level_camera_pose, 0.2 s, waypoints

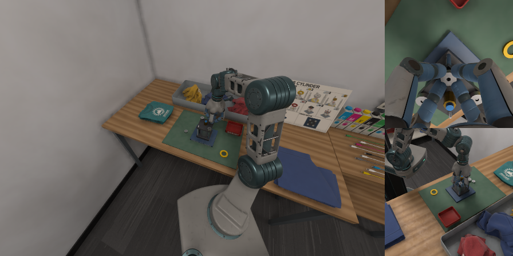R 130 578 560, 0 100 0, -41 0 -91, 18, tips 0 -18 156, 18 0 157, 0 18 157, -18 0 157. Base. Camera 732, 0 76 65, 100 0 0
R533645390500600500459500409018t500500500i500500500m500500500r500500500 B500500500

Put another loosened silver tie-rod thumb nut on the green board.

R532644390500600500459500409003t500510495i481500490m500483491r519500490
